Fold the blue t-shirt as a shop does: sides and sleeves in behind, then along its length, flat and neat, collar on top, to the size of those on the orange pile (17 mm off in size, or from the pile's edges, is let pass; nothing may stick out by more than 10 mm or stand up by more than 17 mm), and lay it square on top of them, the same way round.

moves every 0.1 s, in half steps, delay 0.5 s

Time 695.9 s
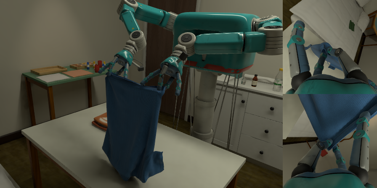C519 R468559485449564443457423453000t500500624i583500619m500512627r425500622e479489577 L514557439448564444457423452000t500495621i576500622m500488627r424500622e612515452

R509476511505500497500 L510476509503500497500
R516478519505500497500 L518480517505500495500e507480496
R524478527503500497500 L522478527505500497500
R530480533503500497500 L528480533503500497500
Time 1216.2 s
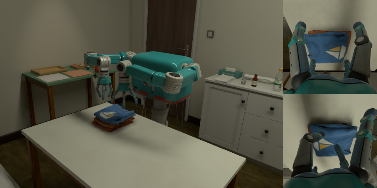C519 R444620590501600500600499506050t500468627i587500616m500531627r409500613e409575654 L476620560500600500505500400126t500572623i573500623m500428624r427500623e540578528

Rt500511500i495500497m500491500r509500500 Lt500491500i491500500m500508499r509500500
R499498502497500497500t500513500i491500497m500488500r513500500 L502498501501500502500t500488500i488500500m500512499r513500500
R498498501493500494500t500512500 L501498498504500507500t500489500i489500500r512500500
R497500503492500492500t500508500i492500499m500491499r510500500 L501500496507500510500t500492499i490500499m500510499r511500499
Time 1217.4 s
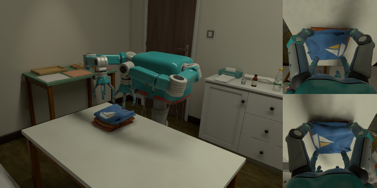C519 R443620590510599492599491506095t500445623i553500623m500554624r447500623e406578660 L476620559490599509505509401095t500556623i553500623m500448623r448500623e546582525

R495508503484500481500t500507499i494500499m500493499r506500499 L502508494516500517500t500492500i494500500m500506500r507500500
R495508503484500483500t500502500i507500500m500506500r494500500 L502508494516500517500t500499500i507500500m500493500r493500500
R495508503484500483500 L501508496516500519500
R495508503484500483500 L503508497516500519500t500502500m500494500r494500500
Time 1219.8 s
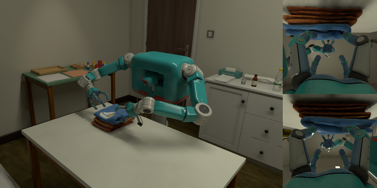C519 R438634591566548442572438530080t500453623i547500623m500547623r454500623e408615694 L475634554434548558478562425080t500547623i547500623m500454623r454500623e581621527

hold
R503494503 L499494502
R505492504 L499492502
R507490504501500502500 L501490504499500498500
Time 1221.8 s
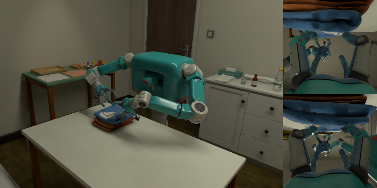C519 R451630592564552443575440529080t500453623i547500623m500547623r454500623e406611694 L470630561436552557480561423080t500547623i547500623m500454623r454500623e575618526

R504518499 L499518504
R504514499 L499516504
R502512499 L499512502
R500510500 L501510502
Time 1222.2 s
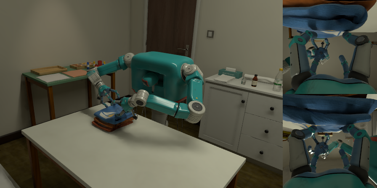C519 R455631590563553444575441528080t500453623i547500623m500547623r454500623e406611691 L467631564436553556481560422080t500547623i547500623m500454623r454500623e572618526

R500508500 L501508502
R502506501 L500506500
R501504502 L500504500
R501502502
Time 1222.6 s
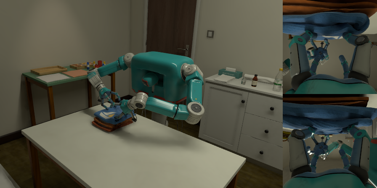C519 R456635590563553444575440528080t500453623i547500623m500547623r454500623e407614691 L466635564436553556481560422080t500547623i547500623m500454623r454500623e571620527

L501500502
hold
Ri502500500
hold
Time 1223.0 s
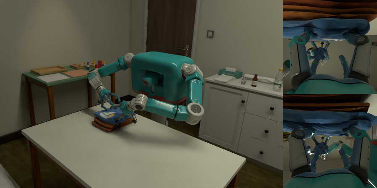C519 R456637590563553444575440528080t500453623i546500623m500547623r454500623e408615691 L466637564436553556481560422080t500547623i547500623m500454623r454500623e571621528

hold
L500498500
R502500501
L502500501
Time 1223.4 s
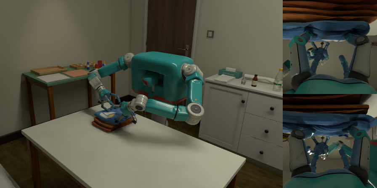C519 R456638590563553444575440528080t500453623i546500623m500547623r454500623e408615691 L466638565436553556481560422080t500547623i546500623m500454623r454500623e572621528

R500500500i503500500 L502502501
R499500502
R499502502t500500499 L499502502t500501500
hold
Li501500501
R500498500 L500498500
R501498498i504500500
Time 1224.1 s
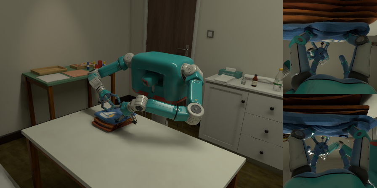C519 R456638590563553444575440528080t500453623i546500623m500547623r454500623e408615691 L466638564436553556481560422079t500546623i546500623m500454623r454500623e572621528

R499500498t500499501 L499498498
R499500498 L497500497t500502500
R497498497 L495498496i502500500
R497498497 L495498496
R495500495i503500501 L495498496i501500499
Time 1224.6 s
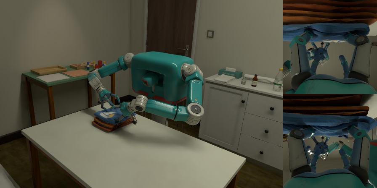C519 R456638590563553444575440528079t500454622i546500623m500547623r454500623e408616691 L466639564436553556481560422079t500546623i546500624m500454623r454500623e572621528

R495500495 L495498496i501500499
R497498495 L495498495
R497498495 Lt500503500
R497500497i501500500 L499500498
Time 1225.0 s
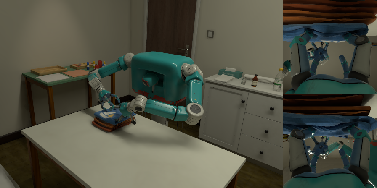C519 R456638589563553444575440528079t500454623i547500623m500547623r454500623e408616691 L465639564436553556481560422079t500546623i547500624m500454623r454500623e571621528

L499500498
R499500498t500499500i500500499 L498498499
Ri500500499 Li499500500
Ri500500499
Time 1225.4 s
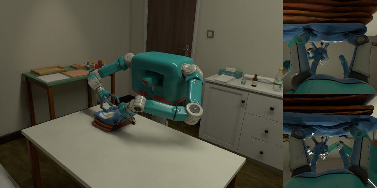C519 R455638588563553444575440528079t500454623i549500624m500547623r454500623e408616690 L464639563436553556481560422079t500546623i547500623m500454623r454500623e570621528

hold
Ri499500500
hold
hold
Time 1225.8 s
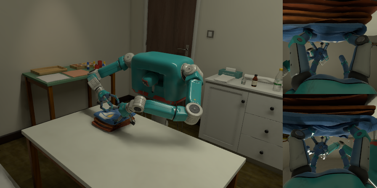C519 R455638588563553444575440528079t500453623i548500623m500547623r454500623e408616689 L464639562436553556481560422080t500547623i548500623m500454623r454500623e570621528

R500498500 L500498500
R500496500i500500501 L500496500i500500501
R500492500 L500492500
R500490500498498499500 L500490500
R500490500 L500488500
R500488500 L500488500t500501500
R502484501e496488501 L500486500t500499500
R502484501 L501484502i500500499
R499484502t500501500 L501484502
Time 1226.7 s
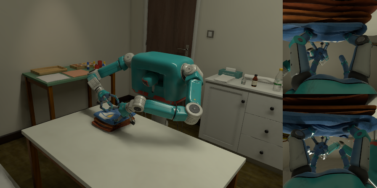C519 R455638587563553444575440528080t500453623i547500623m500547623r454500623e408616689 L464638562436553556481560422080t500547623i547500623m500454623r454500623e570621528

R499484502 L502484501t500499500
R499484504498500499500 L504482499
R496482505 L507482498
R493482509499500498500 L510482494
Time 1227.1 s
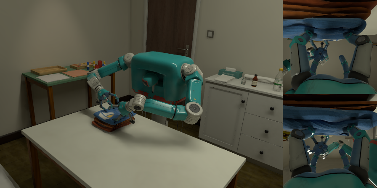C519 R454636587564553444575440529080t500453623i547500624m500547623r454500623e408614689 L464637562436553556481560422081t500548623i547500624m500454623r454500623e569620528

R491486510 L512486493502500501500
R487492511499500498500 L516490494503500503500
R485494510497500497500 L518496495503502503500
R482498512497500497500 L523498492503500503500
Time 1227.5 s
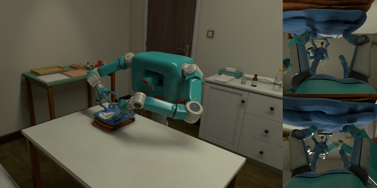C519 R454633588564552444575440529079t500453623i547500624m500547623r454500623e407613689 L464633562436553556481560422080t500547623i547500623m500454623r454500623e569618527

R477500514497500495500 L527498491503500505500
R473500515495500495500 L529500492505500505500
R473502513495500496500 L527500493505500505500e529518508
R478502513497500497500 L525500492505500505500
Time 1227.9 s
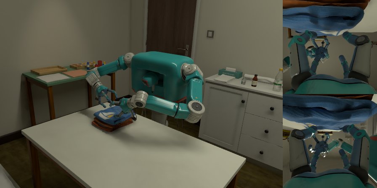C519 R452630589565551443574439530079t500454623i547500624m500547623r454500623e407612692 L467630560436552557480561423080t500547623i547500623m500454623r454500623e572617526

R482502512497500495500 L522500494
R487504509 L516502496501500502500
R490506506 L511506497
R493506504 L509508498
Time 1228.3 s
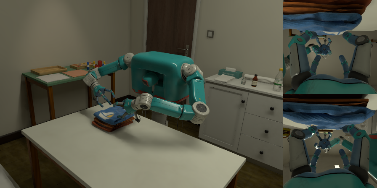C519 R447630592566547442572438531079t500454623i547500624m500547623r454500623e408614696 L471630558435548558479562424080t500547623i547500623m500454623r454500623e578619527

R497506503 L506506500
R499504504 L504504501
R499502502 L502502499
R499500502
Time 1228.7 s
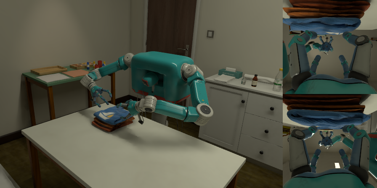C519 R442631595568543441570436533079t500454623i547500624m500547623r454500623e409616699 L476631557433544559477563426080t500547623i547500623m500454623r454500623e583622528

hold
L501498502
hold
Rt500496500i504500500m500504500r495500500 Lt500504500i504500500m500495500r495500500
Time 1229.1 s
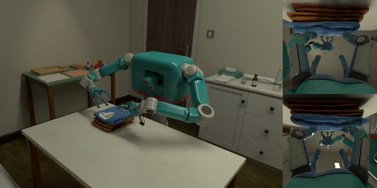C519 R441633595568543441570436533079t500454623i547500624m500547623r454500623e409616699 L478633556433544559476563426080t500547623i547500623m500454623r454500623e585623528

R500496500501500502500t500487500i512500500m500513500r487500500 L499496502499500498500t500512500i512500500m500487500r487500500
R502492501505500505500t500481500i519500499m500520500r480500500 L499492502495500495500t500518500i519500500m500480500r480500500
R502488499506500508500i516500499 L501488502494502492500i516500500m500484500r484500500
R502486499507500510500t500491499 L501486504491500489500t500510500
R502484499511502513500e483462487 L499484504489500489500t500504500
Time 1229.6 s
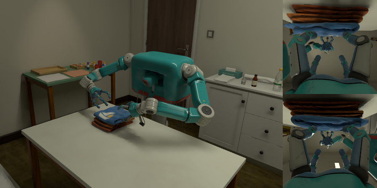C519 R441634595568544441570436533079t500454623i547500624m500547623r454500623e409616700 L478634556433544559476563426080t500547623i547500623m500454623r454500623e585623528

R503482497514502516500 L499482504487500486500
R503480497516500517500t500499500 L501482504484500483500
R503480497516500517500 L499482504484500483500
R503480497516500519500 L498480506484500481500
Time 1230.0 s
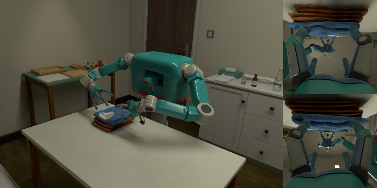C519 R441632595566549442573439531116t500436623i564500623m500565624r435500623e408614699 L478632556436550558479562424116t500564623i564500623m500435623r435500624e584620527

R503482497516500519500 L498480506484500481500
R504482495517500519500 L498482506483500481500
R505482495517500519500 L498484506483500481500
R505484495519502522500 L498484506481500480500
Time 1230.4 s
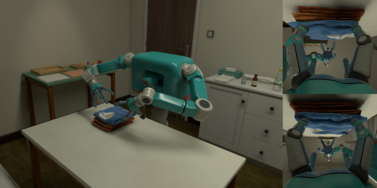C519 R441629594558562448580445524120t500433623i566500623m500567623r434500623e405606695 L478630557442563552486555418120t500567623i566500623m500434623r434500623e580613523

R505484495519500522500 L498482508481500478500
R505484495519500522500 L498482508481500478500
R505486495519500522500 L498484506481502478500
R504486495521500522500 L496486505479502478500
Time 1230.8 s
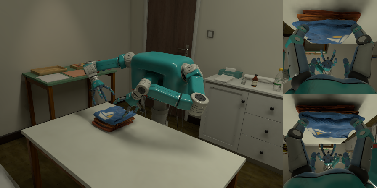C519 R442626593548576457588455517120t500433623i566500623m500567623r434500623e402598688 L477626558452576543494546411120t500567623i566500623m500434623r434500623e573604521

R504484493521500522500e508460450 L496486505479500478500
R505486495519500522500 L498486506481500478500
R507486496519500522500 L498486506481500478500
R507488496519500522500 L496488507481500478500
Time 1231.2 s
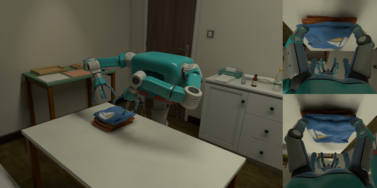C519 R442624592536587467593466512120t500433623i566500623m500567623r434500623e402590679 L477624559464587532499535406120t500567623i566500623m500434623r434500623e564595520

R505490495517500519500 L498490508483500481500
R504490495514500516500 L498490506486500484500
R503492497511500513500 L499492504487500486500
R504494499509500511500 L499494504490500491500
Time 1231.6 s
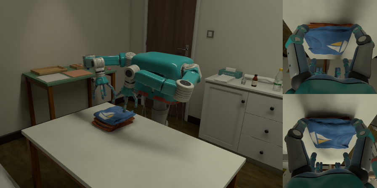C519 R443622591518597483598483507120t500433623i566500623m500567623r434500623e404582668 L477622559482597517504518402120t500567623i566500623m500434623r434500623e553587522

R504494499506500508500 L499494504493500494500
L499496502497500497500
L501496502
hold
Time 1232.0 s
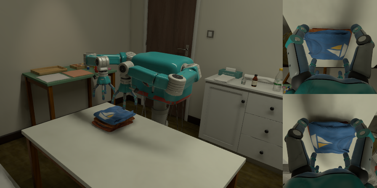C519 R444620590504600496600496506120t500433623i566500623m500567623r434500623e407577658 L476620560496600505506505400120t500567623i566500623m500434623r434500623e544580526

L502496501500500500500
Rt500505500i495500500m500496500r504500500 L502498501t500495500i496500500m500504500r504500500
R499498502499500498500t500512500i489500500m500488500r512500500 L502498501501500502500t500488500i488500500m500512500r511500500
R499500502495500495500i489500500 L502500499505500505500t500491500i495500500m500506500r506500500
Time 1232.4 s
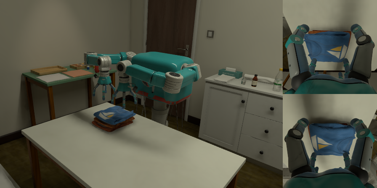C519 R444619590500600500600500506120t500433623i566500623m500567623r434500623e409575654 L476620560500600500506500400120t500567623i566500623m500434623r434500623e540578528

R498500501494500492500t500503501i494500501m500495501r506500501 L501500498506500508500t500496500i493500501m500507501r506500501
R495500503490500491500t500496500i497500500m500499500r502500500 L501500496509500511500t500503500i497500500m500502500r502500500
R495502503487500488500t500498500m500498500r501500500 L501502496511500513500t500501500i496500500m500503500r504500500
R495504503488500484500t500502499 L503504497513500514500t500499499
R495504503486500482500t500505500 L501504496516500517500t500496500
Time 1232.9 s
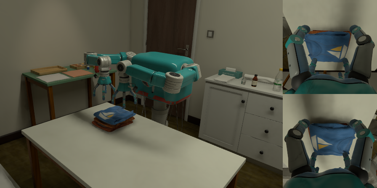C519 R444620590501600499600499506111t500438623i562500623m500563623r438500623e409575654 L476620560499600501506501400111t500562624i562500623m500438623r438500624e541578528

R495504503484500483500t500508500i490500500m500491500r510500500 L502504494516500519500t500495500i492500500m500507500r507500500
R495506503482500483500t500502500i501500500m500500499r500500499 L502504494516500519500t500488500i482500499m500518499r517500499
R495506503483500481500t500506500i492500500m500492500r508500500 L501506496516500519500t500498500i497500500m500503500r503500500
R495506503484500481500t500498500i505500500m500504500r496500500 L501508496516500519500t500502500i506500500m500495500r495500500
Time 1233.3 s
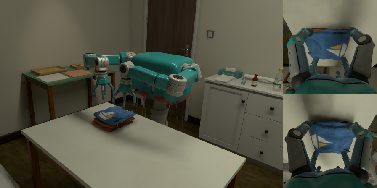C519 R443620590507600493600494506103t500440624i555500623m500557624r444500624e407578659 L476620559493600507505507400102t500559624i556500624m500444624r443500624e545581525

R495506503484500481500 L503506497517500519500r490500500
R495506503484500483500i505500500r495500500 L503506497517500519500
R498506501482500483500 L501506496516500519500
R498506501483500481500 L501506496516500517500
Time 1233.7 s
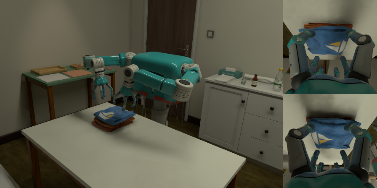C519 R442622590521596480598480508090t500447623i550500623m500551623r450500623e404583668 L476622558479596519503520402089t500553623i548500623m500451623r451500624e553587522

R498506501484500481500 L501508498516500517500
R499506502486500484500 L501508498514500518500
R499508502486500484500 L502508499514500516500
R500508500487500486500 L502508501513500514500
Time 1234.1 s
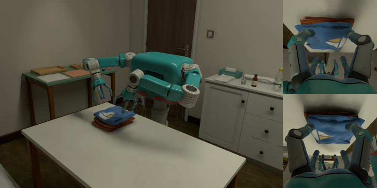C519 R441624590535589469594467511094t500446623i554500623m500554624r447500624e402589676 L475624557465588531499533406094t500555623i553500623m500447624r447500624e562594520

R500508500489500489500e503518518 L500508500511500513500
R500508500491500489500 L498508499509500511500
R501508502491500489500 L500510500509500511500
R502510501491500489500 L500510500511500511500
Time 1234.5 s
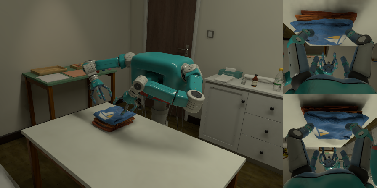C519 R440625590546579459588456515096t500445623i554500623m500554623r446500623e402596682 L475626557454579541494544410095t500555623i554500623m500446624r446500623e569601520

R502508501489500489500 L500510500511498511500
R502508501489500489500 L499510502509500511500
R500508500491500489500 L499508502509500511500
R500508500491500489500 L498508501509500511500
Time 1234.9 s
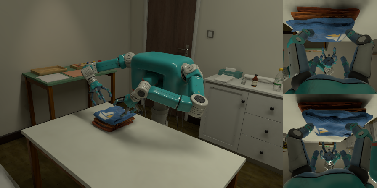C519 R440627589554570452584449520096t500445623i554500623m500554623r446500623e403601687 L475628556447570548490551414095t500555623i554500623m500446624r446500623e573607521

R502508501490500491500 L499510502507500510500
R502508499 L497508503504500507500
R505508497 L496508507
R508508494 L493508509
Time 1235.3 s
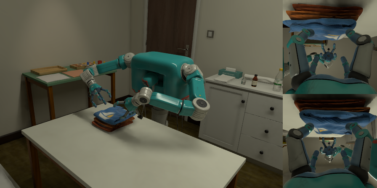C519 R440629589559562448580444523096t500445623i554500623m500554623r446500623e405606690 L474630556442562552486556418095t500555623i554500623m500446624r446500623e577613523

R510508494 L493508509
R510508494 L493506509
R510508494 L493506509
R507506496 L493508509
